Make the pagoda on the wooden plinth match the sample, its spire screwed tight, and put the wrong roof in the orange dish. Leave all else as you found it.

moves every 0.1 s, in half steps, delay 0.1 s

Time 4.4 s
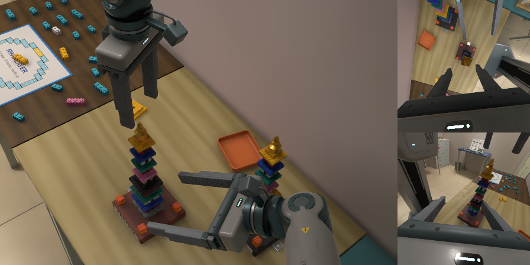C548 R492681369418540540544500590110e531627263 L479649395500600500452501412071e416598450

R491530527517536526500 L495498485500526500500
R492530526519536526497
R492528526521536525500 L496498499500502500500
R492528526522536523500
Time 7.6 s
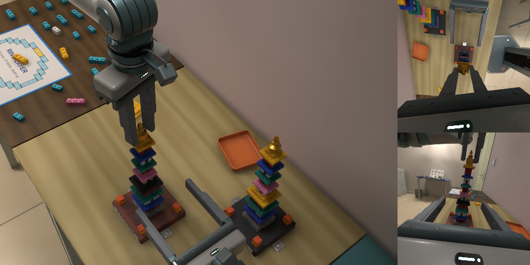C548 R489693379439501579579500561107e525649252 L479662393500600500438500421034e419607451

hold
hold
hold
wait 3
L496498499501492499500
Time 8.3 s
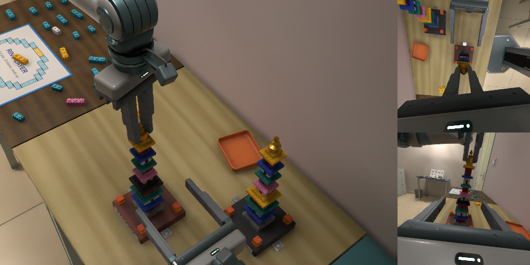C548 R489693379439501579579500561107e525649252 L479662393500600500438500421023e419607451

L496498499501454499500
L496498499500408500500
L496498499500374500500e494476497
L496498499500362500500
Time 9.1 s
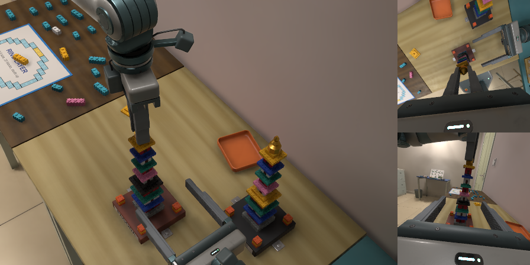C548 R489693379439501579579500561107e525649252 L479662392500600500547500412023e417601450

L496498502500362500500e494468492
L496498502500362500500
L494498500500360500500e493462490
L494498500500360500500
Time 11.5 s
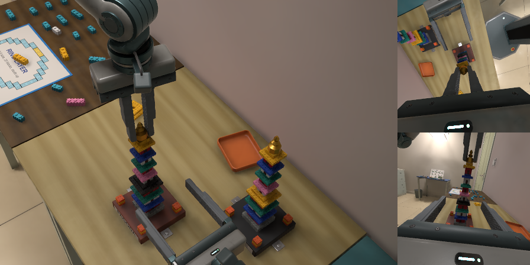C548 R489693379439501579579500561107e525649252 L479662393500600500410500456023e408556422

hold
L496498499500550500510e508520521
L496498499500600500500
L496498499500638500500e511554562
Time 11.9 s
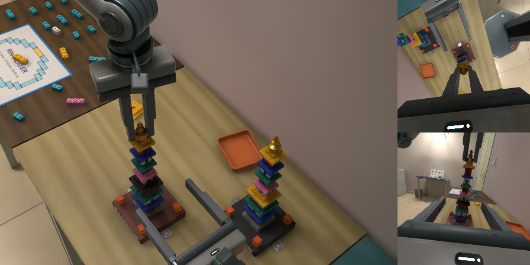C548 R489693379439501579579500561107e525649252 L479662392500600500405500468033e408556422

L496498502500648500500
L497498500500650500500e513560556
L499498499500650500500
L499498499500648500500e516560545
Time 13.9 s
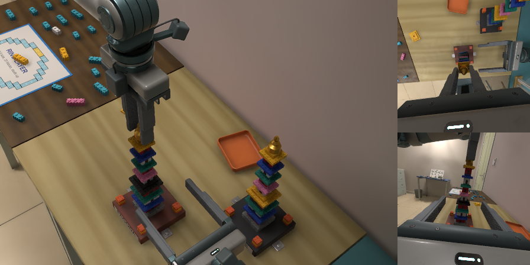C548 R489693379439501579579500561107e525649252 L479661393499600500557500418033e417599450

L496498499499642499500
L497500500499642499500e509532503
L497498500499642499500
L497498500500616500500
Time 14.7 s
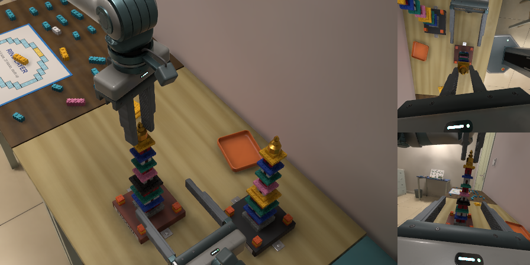C548 R489693379439501579579500561107e525649252 L479662392500600500438500421033e419608451

hold
L497498500501452499480e490456496
L497498500501406499500e487442493
L494496500500370500500
L494496500500360500500e490458493
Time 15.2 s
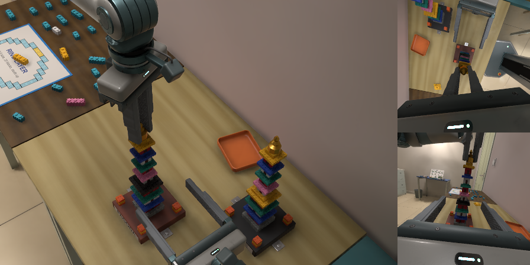C548 R489693379439501579579500561107e525649252 L479662393500600500458500409023e418603450

L494496500500362500500
L494496500500368500500
L494496500500372500500
L494496500500368500500
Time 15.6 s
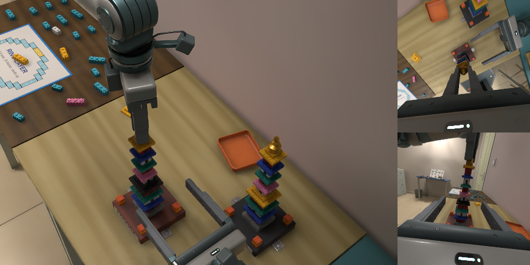C548 R490693379439501579579500561107e525649252 L479662392500600500538500408023e416596449

L494496500500362500500
L494496500500356500500
L494496500500352500500e495462485
L494496500500352500500
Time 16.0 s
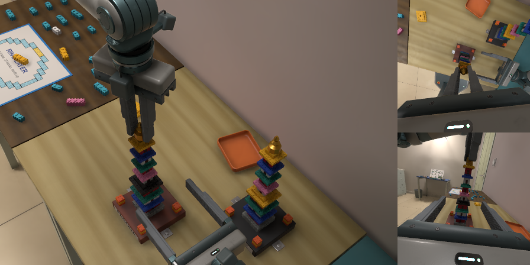C548 R490693379439501579579500561107e525649252 L479662392500600500593500464023e415592448

L494496500500350500500e492452479
L494496500500350500500
L494496500500350500500e492450473
L494496500500352500500
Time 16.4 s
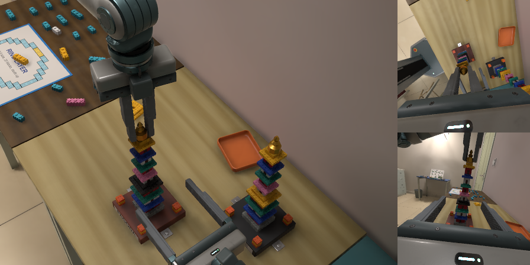C548 R489693379439501579579500561107e525649252 L479662392500600500586500551023e413584446

L494496500500352500500e493448466
L494496500500352500500
L494496500500350500500e493444458
L494496500500350500500
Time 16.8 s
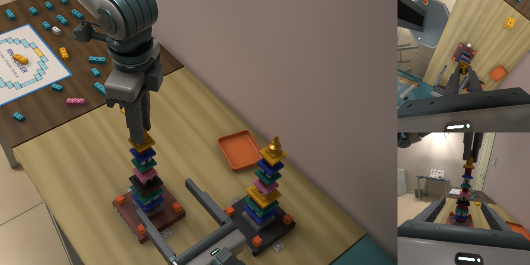C548 R489693379439501579579500561107e525649252 L479662392501600500514500599023e411575441

L494496500500350500500e494444448
L494496500500352500500e495444444
L494496500500352500500
L494496500500352500500e496448434
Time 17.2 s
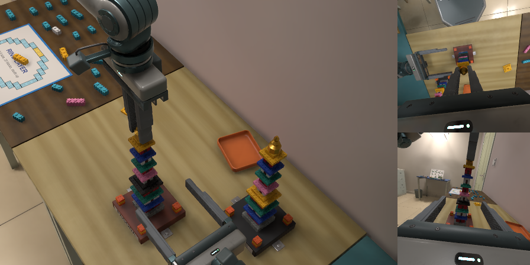C548 R489693379439501579579500561107e525649252 L479662393500600500431500572023e409565432

L494496500500350500500
L493496499500350500500e499450422
L494496500500368500500
L494496500500416500500
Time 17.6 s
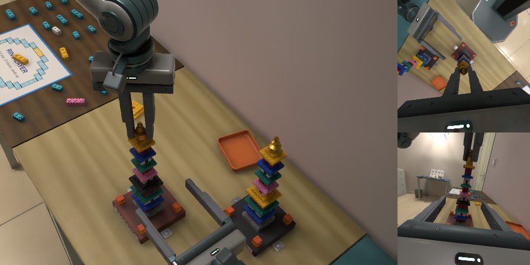C548 R489693379439501579579500561107e525649252 L479661393500600500400500491023e408556421

L494496500500462500500
L494496500500490500500
hold
hold
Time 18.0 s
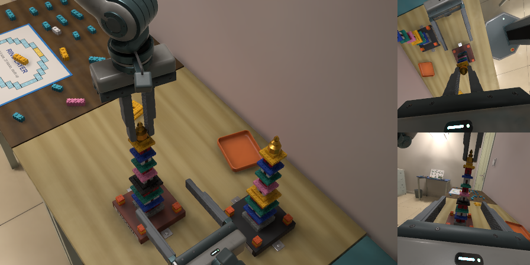C548 R490693379439501579579500561107e525649252 L479661393500600500410500455023e408552416

L494498497500552500510e508544562
L494498497500602500500
L496496499500638500500
L499498504500646500500
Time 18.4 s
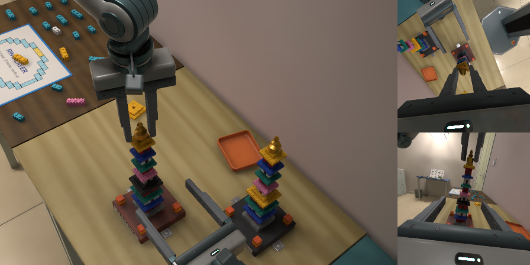C548 R489693378439501579579500561107e525649252 L479661392500600500402500478033e408557423

L497498500500648500500
L499500499500648500500e515566557
L497498500500648500500
L497500500500648500500e516558539
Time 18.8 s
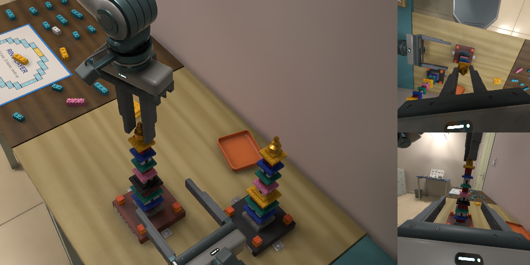C548 R489693379439501579579500561107e525649252 L479661392500600500422500562033e410569436

L497498500500648500500
L497500500500650500500e515556531
L496498499500650500500
L496498499500648500500e515552522
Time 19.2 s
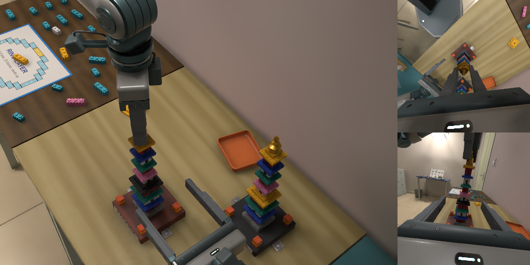C548 R489693379439501579579500561107e525649252 L479661392500600500500500600033e412578443

L497498500500648500500
L497500500500648500500e513548515
L497500500500646500500
L497500500501644499500
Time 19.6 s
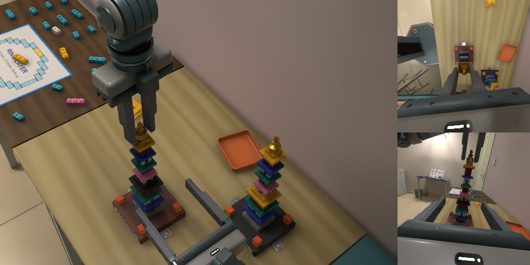C548 R489693379439501579579500561107e525649252 L479661392500600499578501563033e414587447

L497498500501638499500e513540509
L497498500501632499500
L496498499500630500500e507516501
L496500499500632500500
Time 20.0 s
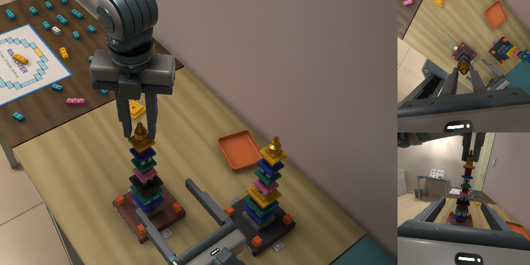C548 R489693379439501579579500561107e525649252 L479661393500600500599500483033e415594449

L496498499500638500500
L497498500500640500500e510534504
L499498501500642500500
L497500500500642500500e510534504
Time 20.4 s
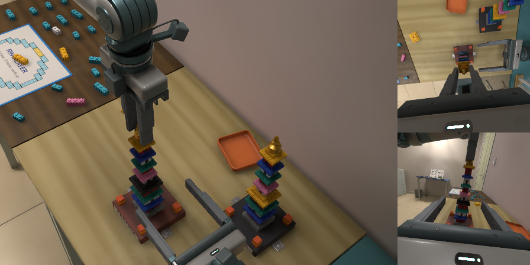C548 R489693379439501579579500561107e525649252 L479661392500600500555500417033e417599450

L497500500500642500500
L497498500500642500500e509530503
L497498500500630500500
L497498500500590500500
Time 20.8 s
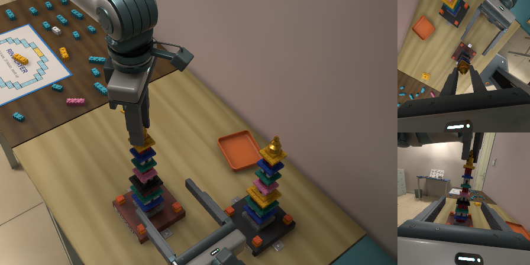C548 R489693379439501579579500561107e525649252 L479662392500600500473500404033e418604450

hold
hold
hold
hold
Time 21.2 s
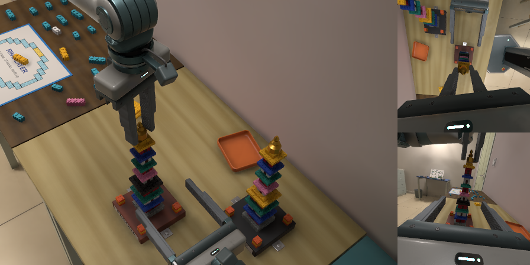C548 R489693379439501579579500561107e525649252 L479662392500600500438500421033e419607451

L497498500500452500479
L497498500500404500500e497482497
L497498500500370500500
L496498499501360499500e494468495
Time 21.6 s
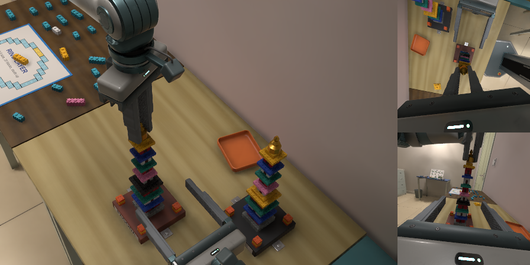C548 R489693379439501579579500561107e525649252 L479662393499600500458500409023e418606450

L496496499501358499500
L496496499500358500500e491464495
L496496499500358500500
L494496500500358500500
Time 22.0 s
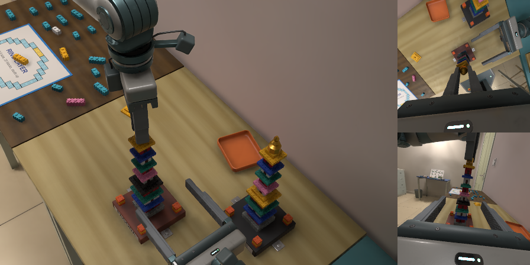C548 R489693379439501579579500561107e525649252 L479662392500600500540500409023e417600450

L494496500500358500500e493464490
L494496500500358500500
L494496500500358500500e492458485
R497498500500500500500 L494496500500356500500
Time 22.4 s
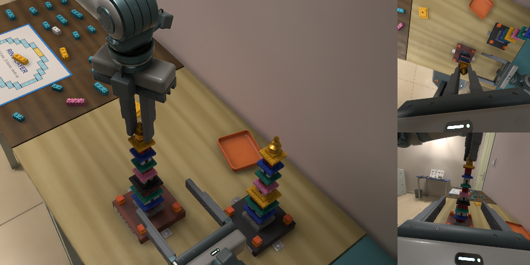C548 R490693379439501579579500561107e525649252 L479662392500600500596500470023e415593449

L494496500500352500500e492456482
L494494500500350500500
L494494500500350500500e492450476
L494494500500352500500
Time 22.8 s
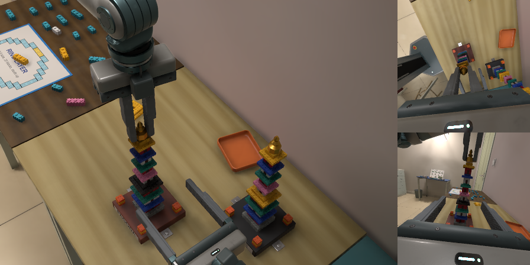C548 R490693379439501579579500561107e525649252 L479661392500600500584500555023e413586446

L494494500500352500500e493448469
L494494500500352500500
L494494500500350500500e493444461
L493494499499350501500
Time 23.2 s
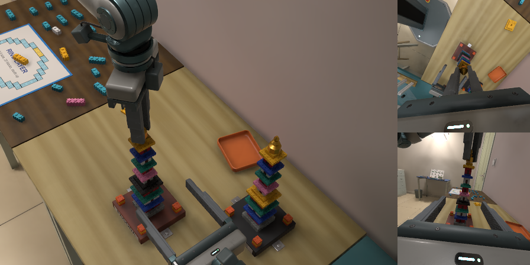C548 R490693379439501579579500561107e525649252 L480661392501600500509500600023e411577442

L493494499499350501500e493444452
L493494499500352500500
L493494499500352500500e494444442
L493492499500352500500
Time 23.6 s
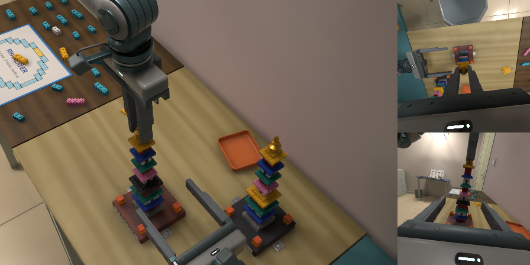C548 R490693379439501579579500561107e525649252 L480661393500600500428500569023e409567434

L493492499500350500500e496446434
L494492497500350500500e497448427
L494492497500378500500e500458435
L496492499500426500500
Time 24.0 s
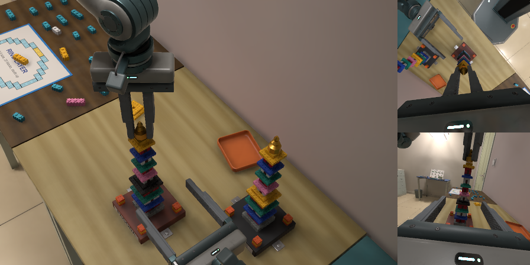C548 R490693379439501579579500561107e525649252 L479661393500600500401500487023e408557424

hold
L496492499500492500500
hold
hold
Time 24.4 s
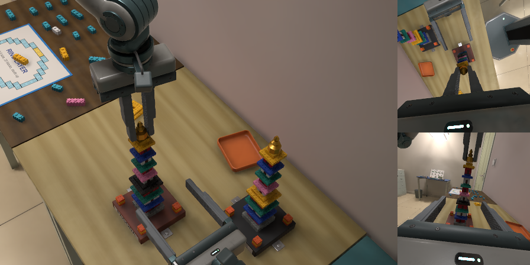C548 R490693379439501579579500561107e525649253 L479661393500600500411500455023e408554419

L496498499
hold
hold
hold
L497498500500500500500
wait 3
L496496499500550500510e506536549
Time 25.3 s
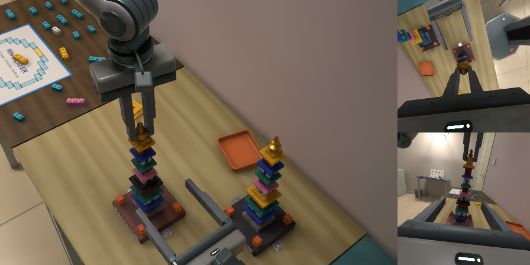C548 R489693379439501579579500561107e525649253 L479661393500600500411500455023e408554419

L496494499500600500500
L494494500500638500500
L497496503500646500500e512562569
L497498500500648500500
